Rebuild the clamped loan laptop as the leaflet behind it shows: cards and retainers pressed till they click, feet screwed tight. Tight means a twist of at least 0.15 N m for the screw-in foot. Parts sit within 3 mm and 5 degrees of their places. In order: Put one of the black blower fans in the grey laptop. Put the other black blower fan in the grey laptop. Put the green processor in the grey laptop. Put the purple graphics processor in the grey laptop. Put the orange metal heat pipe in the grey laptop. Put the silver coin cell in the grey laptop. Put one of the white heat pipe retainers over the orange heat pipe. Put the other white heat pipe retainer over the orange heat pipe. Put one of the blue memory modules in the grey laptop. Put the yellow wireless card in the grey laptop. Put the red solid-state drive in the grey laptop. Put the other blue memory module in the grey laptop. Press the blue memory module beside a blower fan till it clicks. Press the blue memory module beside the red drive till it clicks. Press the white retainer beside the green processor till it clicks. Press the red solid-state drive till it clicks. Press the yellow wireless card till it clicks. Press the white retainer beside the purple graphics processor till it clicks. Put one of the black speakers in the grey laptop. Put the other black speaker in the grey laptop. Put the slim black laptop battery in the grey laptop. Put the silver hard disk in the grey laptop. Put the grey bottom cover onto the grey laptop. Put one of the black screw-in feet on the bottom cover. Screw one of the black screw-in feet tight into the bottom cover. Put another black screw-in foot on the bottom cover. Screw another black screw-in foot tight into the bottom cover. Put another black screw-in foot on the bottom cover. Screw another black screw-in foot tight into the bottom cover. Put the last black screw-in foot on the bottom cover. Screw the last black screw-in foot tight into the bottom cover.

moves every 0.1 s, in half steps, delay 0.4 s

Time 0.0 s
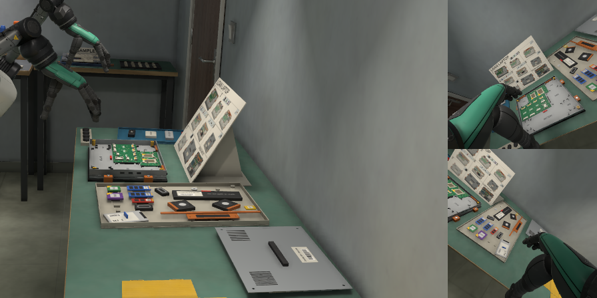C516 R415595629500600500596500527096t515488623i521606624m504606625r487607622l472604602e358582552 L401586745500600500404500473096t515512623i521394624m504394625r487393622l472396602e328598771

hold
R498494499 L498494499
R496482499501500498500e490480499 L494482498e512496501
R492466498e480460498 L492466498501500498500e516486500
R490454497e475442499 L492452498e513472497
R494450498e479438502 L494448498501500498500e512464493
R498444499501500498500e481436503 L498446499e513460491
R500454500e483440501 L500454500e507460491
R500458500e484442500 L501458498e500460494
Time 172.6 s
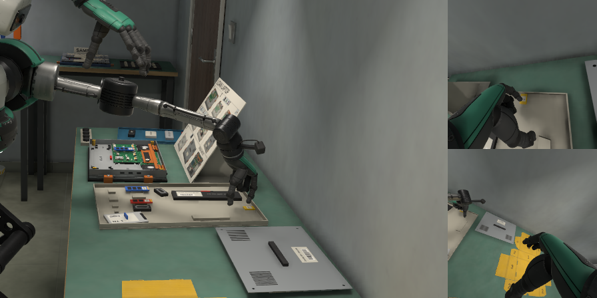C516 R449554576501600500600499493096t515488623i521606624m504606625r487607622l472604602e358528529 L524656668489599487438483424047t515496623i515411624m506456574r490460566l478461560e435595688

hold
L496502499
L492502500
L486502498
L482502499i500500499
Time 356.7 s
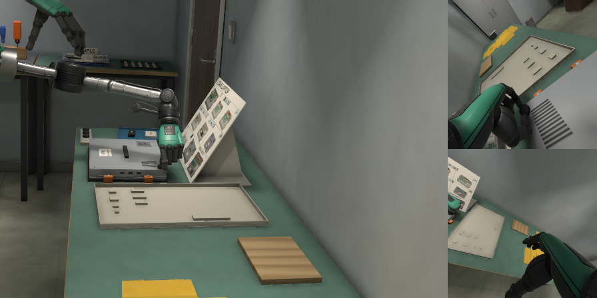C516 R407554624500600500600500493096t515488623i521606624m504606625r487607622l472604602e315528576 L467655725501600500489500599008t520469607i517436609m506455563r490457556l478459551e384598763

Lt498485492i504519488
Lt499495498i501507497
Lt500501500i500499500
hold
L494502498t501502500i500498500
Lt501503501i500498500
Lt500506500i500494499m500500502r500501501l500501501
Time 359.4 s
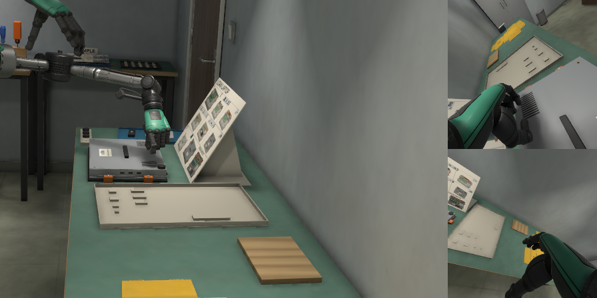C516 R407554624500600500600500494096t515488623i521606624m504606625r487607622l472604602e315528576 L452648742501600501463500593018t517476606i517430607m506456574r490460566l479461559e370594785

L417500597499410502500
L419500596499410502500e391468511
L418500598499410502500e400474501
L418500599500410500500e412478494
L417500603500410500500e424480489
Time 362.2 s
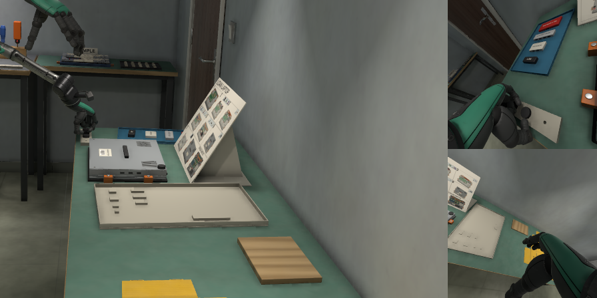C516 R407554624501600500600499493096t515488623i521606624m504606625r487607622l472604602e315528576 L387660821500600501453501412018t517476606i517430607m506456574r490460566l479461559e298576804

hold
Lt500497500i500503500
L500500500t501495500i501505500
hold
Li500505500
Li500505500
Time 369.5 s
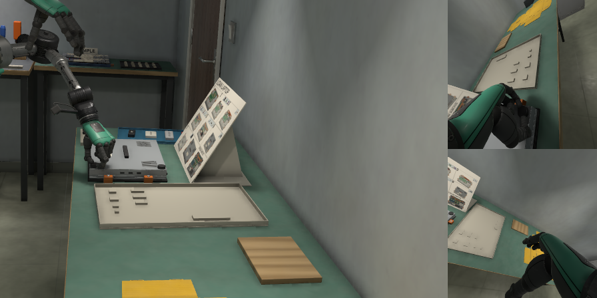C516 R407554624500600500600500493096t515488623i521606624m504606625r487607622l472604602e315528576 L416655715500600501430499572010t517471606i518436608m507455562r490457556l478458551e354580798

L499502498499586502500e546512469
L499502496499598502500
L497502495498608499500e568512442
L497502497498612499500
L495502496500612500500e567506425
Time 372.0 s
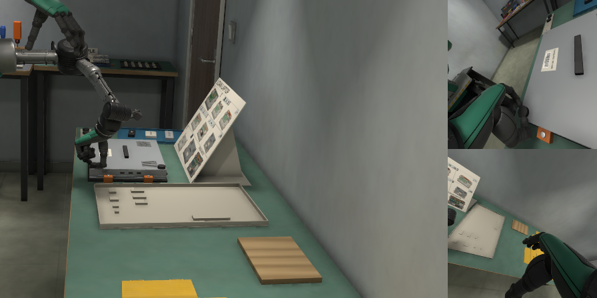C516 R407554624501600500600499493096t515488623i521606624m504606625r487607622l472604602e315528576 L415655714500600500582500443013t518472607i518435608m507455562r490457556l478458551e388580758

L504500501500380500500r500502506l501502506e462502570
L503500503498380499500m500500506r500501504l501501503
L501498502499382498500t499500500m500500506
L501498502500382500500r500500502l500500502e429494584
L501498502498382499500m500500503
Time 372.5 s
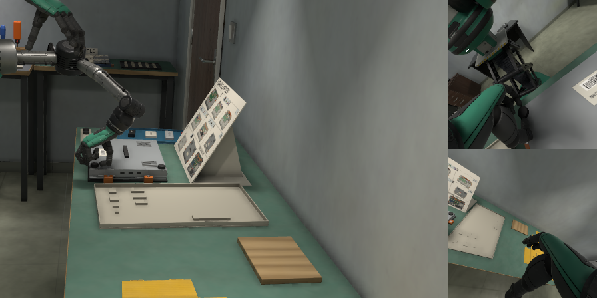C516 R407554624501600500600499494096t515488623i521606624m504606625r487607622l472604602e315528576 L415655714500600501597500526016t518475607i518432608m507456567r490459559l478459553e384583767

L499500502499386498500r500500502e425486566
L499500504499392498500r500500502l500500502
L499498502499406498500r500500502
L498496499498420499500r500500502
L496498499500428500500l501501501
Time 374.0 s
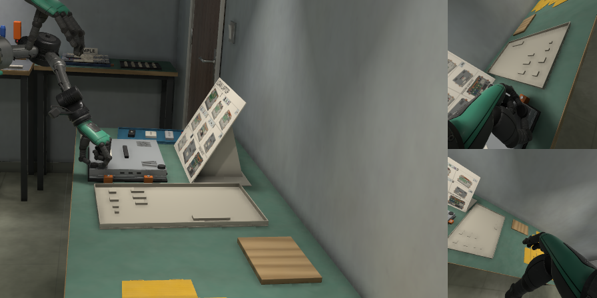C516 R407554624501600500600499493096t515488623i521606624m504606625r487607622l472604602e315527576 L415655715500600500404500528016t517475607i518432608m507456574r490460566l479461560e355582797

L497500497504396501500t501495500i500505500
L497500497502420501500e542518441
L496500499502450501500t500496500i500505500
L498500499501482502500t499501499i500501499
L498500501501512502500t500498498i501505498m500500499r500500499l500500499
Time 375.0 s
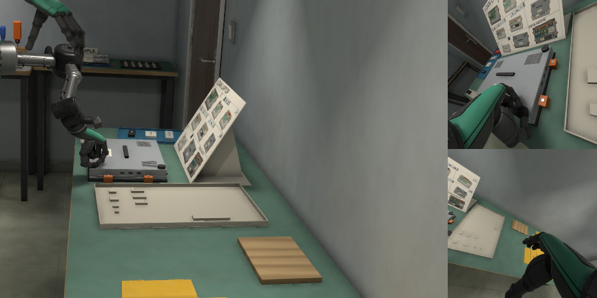C516 R407554624500600500600500493096t515488623i521606624m504606625r487607622l472604602e315528576 L415655715501600501444501417010t517472606i518436608m507456573r490460566l479461559e381587773

L502500501500610500500t501490496i502512495m500500497r500500497l500500498
L501500498500610500500m500500497r500500497l500500498
L501500498498602499500m500500497l500500498e437492540
L499500498498590499500
L499500498500582500500i502512494m500499497r500499498l500499498e483484508
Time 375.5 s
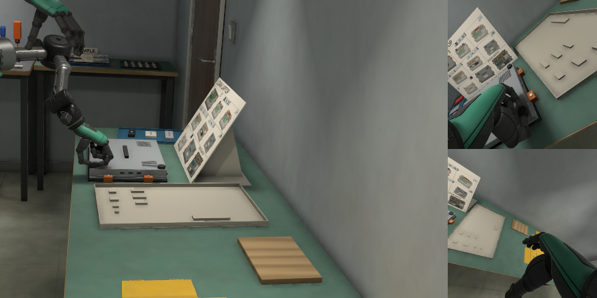C516 R407554624500600500600500494096t515488623i521606624m504606625r487607622l472604602e315528576 L416655715500600501401501489010t517471606i518436608m507456568r490460561l479460555e367583789

L499500498499576502500
L501500498499570502500
L501500498498568499500r500499499l500499499
L499500498500572500500
L499500498500578500500
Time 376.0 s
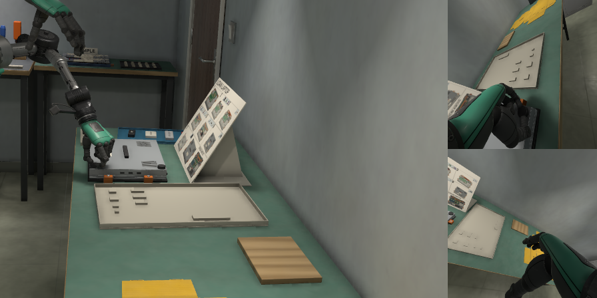C516 R407554624500600500600500493096t515488623i521606624m504606625r487607622l472604602e315528576 L416655715501600501427500568010t517470606i518436608m507456564r490459558l479460552e354580798

L499500498500582500500r499498499
L499500498498594499500
L497500497498604499500
L497500497498610499500e570510437
L497500497500610500500
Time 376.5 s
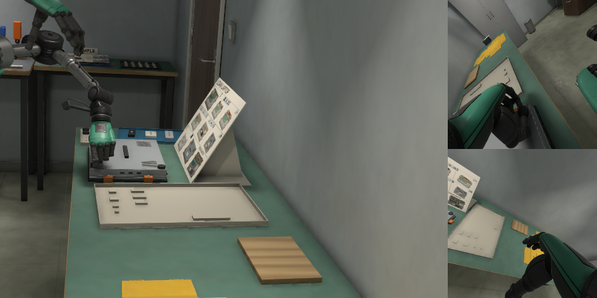C516 R407554624501600500600499493096t515488623i521606624m504606625r487607622l472604602e315528576 L416655715500600501486499599010t517471607i518436608m507455563r490458556l478458551e359580795

L497500497500610500500
L496500499500610500500e557500423
L494500498501612498500
L496500501502612499500e538492432
L496500501502610499500
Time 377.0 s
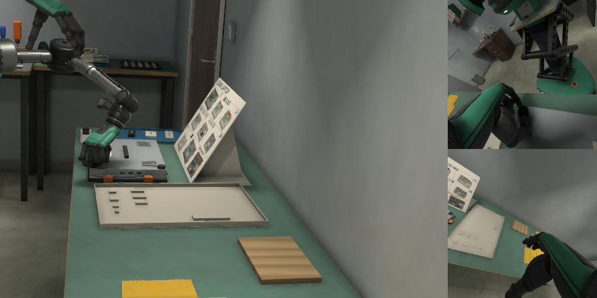C516 R407554624501600500600499493096t515488623i521606624m504606625r487607622l472604602e315528576 L416655714500600500573500568010t518471606i518436608m507455563r490457556l478458550e374584781

L496500501502608499500e523484448
L498500501502590499500
L498500501502568499500
L499500502501538498500
hold
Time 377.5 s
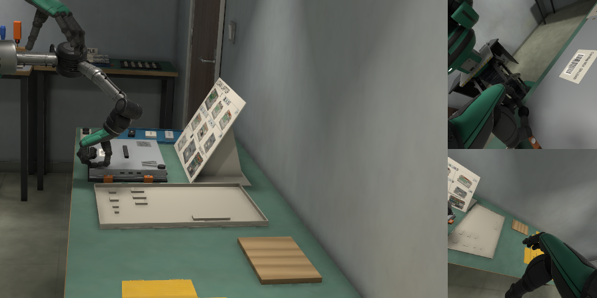C516 R407554624500600500600500494096t515488623i521606624m504606625r487607622l472604602e315528576 L415655714500600499599500483010t518471607i518437608m507455563r490457556l478458550e386584763

L500500500501502498500
hold
Lt500492496i502509495
L500500500500498500500t500497499i501504499
L500500500500496500500t500501500i500499500
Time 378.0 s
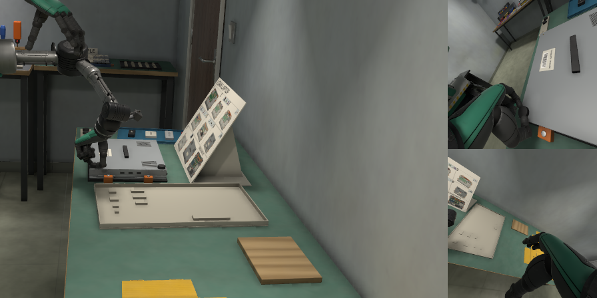C516 R407554624500600500600500493096t515488623i521606624m504606625r487607622l472604602e315528576 L415655714499600500578500437010t519471607i518437608m507455563r490457556l478458550e388581759

L500500500500494500500t500502500
L500500500501490498500t500502500i500498500
L500500500501472498500t500503500i500498500
L502500501500450500500t499504500i499496500e494504513
L502500501500420500500t499502500m500500502r500501501l500501501
L504500501500396500500t499500500m500501506r500501502l501503503e482510543
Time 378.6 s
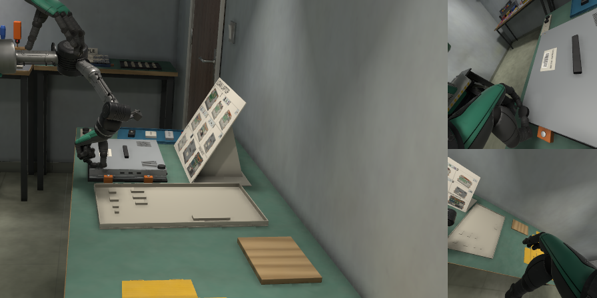C516 R407554624501600500600499493096t515488623i521606624m504606625r487607622l472604602e315528576 L415655714500600500580500440012t519472607i518435608m507455563r490457556l478458550e388581759

L502500501500384500500i500500499r500502506l500501504
L504498501498382499500t499499500m500500506r500501504l501501503e461504572
L501498502498382499500m500500506r500503504l501500506
L501498502498380499500r500501505e442498581
L501498502498380499500
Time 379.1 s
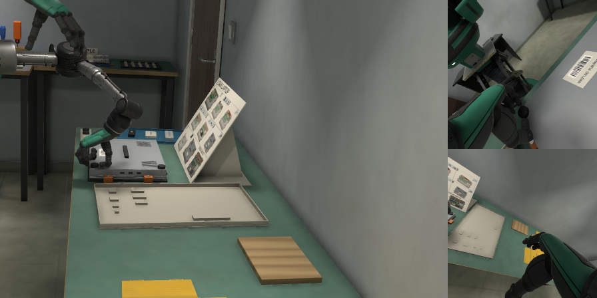C516 R407554624500600500600500493096t515488623i521606624m504606625r487607622l472604602e315528576 L415655714500600501600500502017t518475607i517431608m507456567r490458557l478460552e385583764

L501498504498382499500r500499503
L499500504498386499500l500500501e425488566
L499498504499392498500
L499498502499406498500
L498498499498420499500
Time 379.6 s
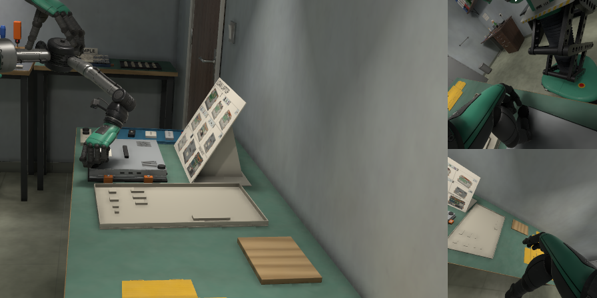C516 R407554624501600500600499494096t515488623i521606624m504606625r487607622l472604602e315528576 L416655714500600501544499590016t517475607i517432608m507456574r490460565l479461559e372584784

L498498499500428500500
L498498499500430500500
L498500499500428500500
L498500501500428500500
L499498502501426498500
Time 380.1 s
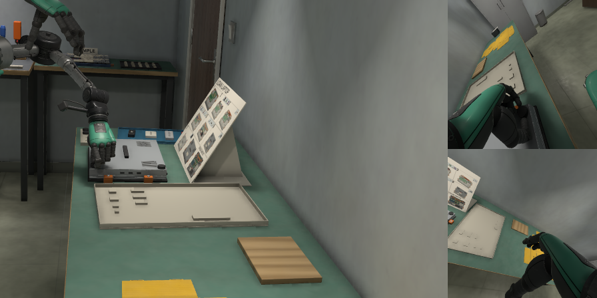C516 R407554624501600500600500493096t515488623i521606624m504606625r487607622l472604602e315528576 L416655715500600501458500591016t517474607i517432608m507456574r490460566l479461560e356581797

L499498502501416498500
L500498500500404500500e547504472
L500500500500392500500
L498500499501384498500e587504433
L498500499502380501500
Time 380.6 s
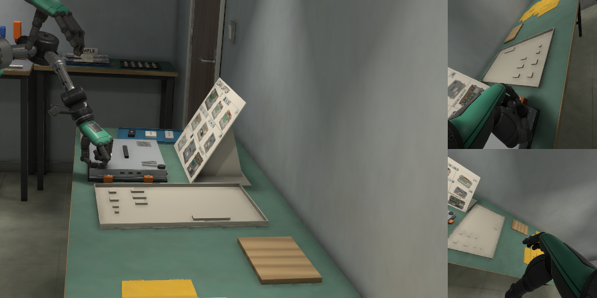C516 R407554624501600500600499493096t515488623i521606624m504606625r487607622l472604602e315528576 L415655715500600501411500545016t517474607i517432608m507456574r490460566l479461560e354582798

L499500498502380501500t500499500e586516410
L497500497504396501500t501495500i501505500
L497500497504420501500
L496500499501452502500i500505500
L498500499t500502499i500500499
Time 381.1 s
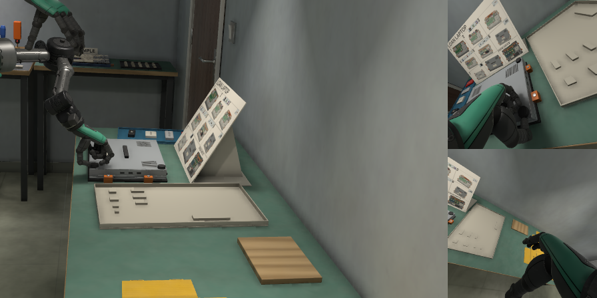C516 R407554624501600500600499493096t515488623i521606624m504606625r487607622l472604602e315528576 L415655715501600499415500448016t517474607i517432608m507456574r490460566l479461560e371584785

L500500500501510502500t500498498i501504498m500500499r500500499l500500499
L500500500500534500500t500493496i501508496m500500497r500500497l501500497e489484518
L499500502500562500500t501490496i502510496
L501500502500590500500m500500497r500500497
L502500501500606500500t501490497i502511496m500500497r500500497l501500498e435480575
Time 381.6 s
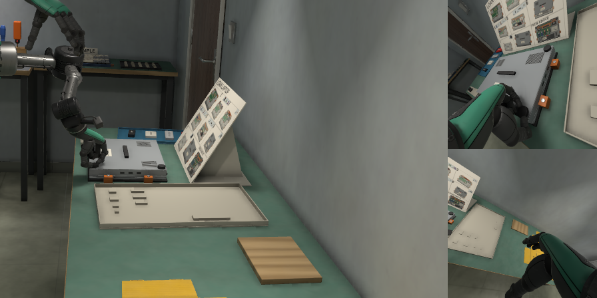C516 R407554624501600500600499494096t515488623i521606624m504606625r487607622l472604602e315528576 L415655715501600500449501414011t518472606i518435608m507456574r490460566l479461560e381588772

L502500501500610500500t501490496m500500497l500500498
L502500501500610500500m500500497r500500497l500500498
L500500500500610500500i502511495m500500497l500500498e419492560
L501502498500602500500m500500497r500499497l500499498
L501502498498590501500e460488524
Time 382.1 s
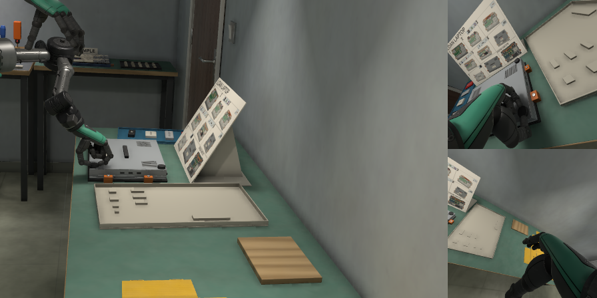C516 R406554624501600500600499494096t515488623i521606624m504606625r487607622l472604602e315528576 L415655715501600501409501459010t518471606i518436607m507456570r490460562l479461556e372584785

L499502498498582501500m500499497r500499498l500499498
L499502498500574500500
L499500498500570500500
L501500498500570500500r500499499l500499499e517484490
L501502498500572500500
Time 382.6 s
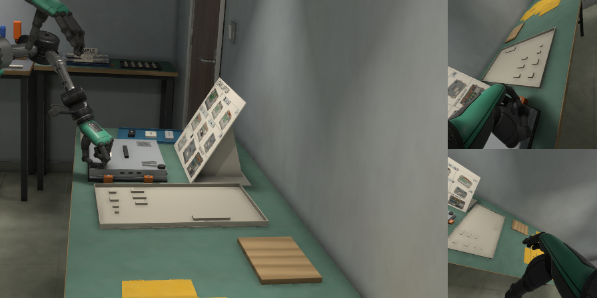C516 R407554624501600500600499493096t515488623i521606624m504606625r487607622l472604602e315528576 L416655715500600501418500557010t517470606i518436608m507456565r490459558l478460553e354581798

L501502498500578500500
L499500498500582500500r499499499
L499500498500594500500e552512463
L497500497500604500500
L497500497500610500500e570508437
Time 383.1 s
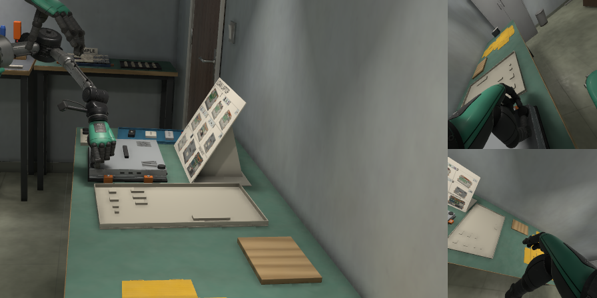C516 R407554624501600500600499493096t515488623i521606624m504606625r487607622l472604602e315528576 L416655715501600501471500596010t518470606i518436608m507455563r490458556l478458551e357578796

L497500497500610500500
L495500496500610500500e563502424
L494500498500612500500
L494502498502612501500e549496420
L494502498502610501500
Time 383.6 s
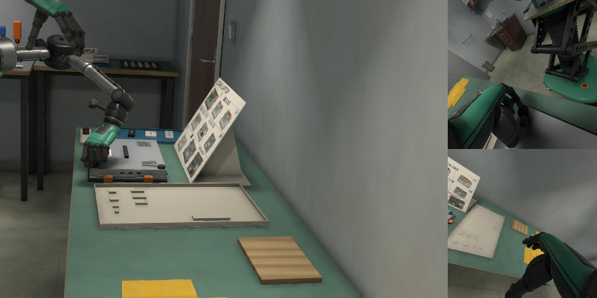C516 R407554624500600500600500493096t515488623i521606624m504606625r487607622l472604602e315528576 L416655714501600500558500581010t518470606i518436608m507455563r490458556l478458551e371582785

L496502501502610499500
L496502501501608498500e519488454
L495500503501590498500
L498500501502568499500
L498500501502538499500
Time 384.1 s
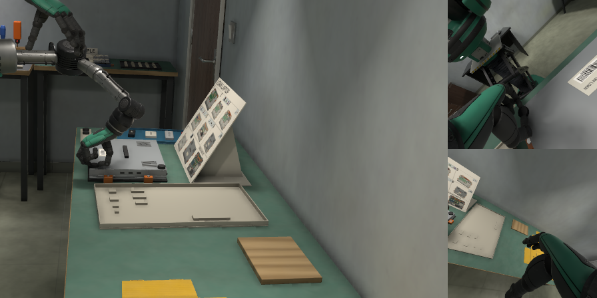C516 R407554624501600500600500493096t515488623i521606624m504606625r487607622l472604602e315528576 L415655714500600500600500504010t519471606i518436608m507455563r490458556l478458551e385582765

L499500502501514498500
hold
hold
L500500500500498500500t499494498i501506497
L500500500500496500500t500499500i500501500
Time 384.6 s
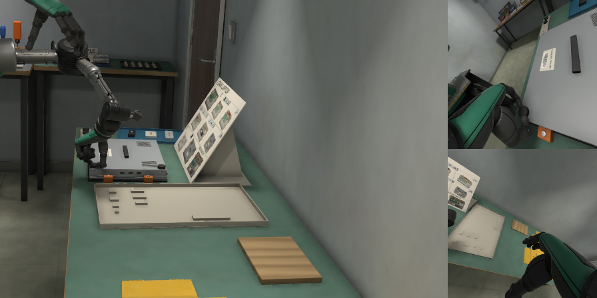C516 R407554624500600500600500493096t515488623i521606624m504606625r487607622l472604602e315528576 L415655714500600500578500437010t519471606i518436608m507455563r490458556l478458551e388580758

L500500500500494500500t500501500i500499500
L500500500501488498500t500502500i500498500
L500500500501470498500t500503500i500498500e498500506
L500500500500446500500t500503500i500497500
L502500501500418500500t500503500e490510526
